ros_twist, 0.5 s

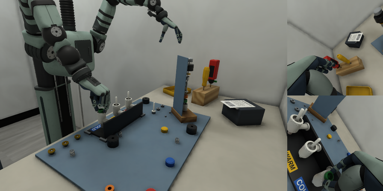R 407 -338 101, 0 1 -100, 100 -1 0, 10, tips 13 23 104, 13 54 106, 6 37 54, -9 36 48. L 570 115 319, 0 0 -100, -100 0 0, 81, tips 13 10 103, 18 -89 104, 3 -89 105, -11 -90 102. Base. Camera 691 -817 352, -25 91 -34, 96 27 2

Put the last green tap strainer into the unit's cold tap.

right_twist: {linear: {x: 0.008, y: -0.015, z: 0.034}, angular: {x: 0.00, y: 0.00, z: 0.00}}
right_gripper: {position: 0.024}
right_thumb: {thumb_x: -0.002, thumb_y: -0.015, thumb_z: 0.000}
right_index: {index_x: 0.000, index_y: 0.020, index_z: 0.000}
right_middle: {middle_x: 0.000, middle_y: -0.003, middle_z: 0.013}
right_ring: {ring_x: 0.002, ring_y: -0.005, ring_z: 0.014}
left_twist: {linear: {x: 0.001, y: -0.001, z: 0.000}, angular: {x: 0.00, y: 0.00, z: 0.00}}
left_gripper: {position: 0.081}
left_thumb: {thumb_x: 0.000, thumb_y: 0.000, thumb_z: 0.000}
left_index: {index_x: 0.000, index_y: 0.000, index_z: 0.000}
left_middle: {middle_x: 0.000, middle_y: 0.000, middle_z: 0.000}
left_ring: {ring_x: 0.000, ring_y: 0.000, ring_z: 0.000}
cmd_vel: {linear: {x: 0.000, y: 0.000}, angular: {z: 0.000}}
